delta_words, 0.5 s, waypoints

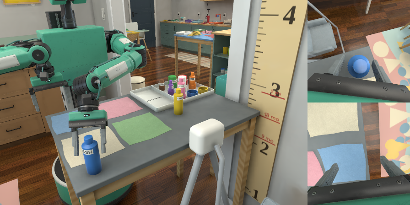R -428 358 823, 0 100 0, -83 0 -55, 110. L -216 404 558, 5 82 -57, -100 0 -10, 70. Base. Camera 489, -2 41 91, 100 5 0

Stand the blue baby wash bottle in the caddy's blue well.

R right 0 tipaway 0 L down 15 tipaway 0
